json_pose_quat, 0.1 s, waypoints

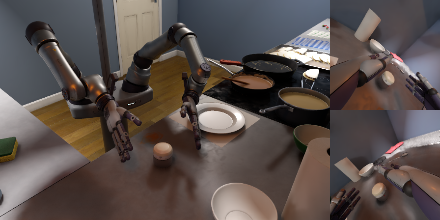R 700 -81 87, 46 76 -46, 82 -56 -10, 54, tips 75 97 95, 34 162 101, 5 173 107, -23 163 102. L 705 9 80, 11 -96 -26, -99 -13 8, 54, tips 76 -96 95, 34 -162 102, 5 -173 107, -23 -164 102. Camera 1311 -328 564, -76 40 -52, 47 88 0
{"right": {"position": [0.700, -0.081, 0.087], "rotation": [0.277, -0.768, -0.377, -0.437], "gripper": 0.054, "thumb": [0.075, 0.097, 0.095], "index": [0.034, 0.162, 0.101], "middle": [0.005, 0.173, 0.107], "ring": [-0.023, 0.163, 0.102]}, "left": {"position": [0.705, 0.009, 0.080], "rotation": [0.423, 0.614, -0.505, 0.436], "gripper": 0.054, "thumb": [0.076, -0.096, 0.095], "index": [0.034, -0.162, 0.102], "middle": [0.005, -0.173, 0.107], "ring": [-0.023, -0.164, 0.102]}}

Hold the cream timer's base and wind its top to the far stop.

{"right": {"position": [0.703, -0.093, 0.097], "rotation": [0.252, -0.784, -0.387, -0.416], "index": [0.033, 0.162, 0.101], "ring": [-0.022, 0.164, 0.102]}, "left": {"position": [0.719, 0.019, 0.085], "rotation": [0.415, 0.606, -0.519, 0.438], "thumb": [0.076, -0.096, 0.096], "index": [0.033, -0.162, 0.101], "middle": [0.005, -0.172, 0.108], "ring": [-0.022, -0.163, 0.101]}}
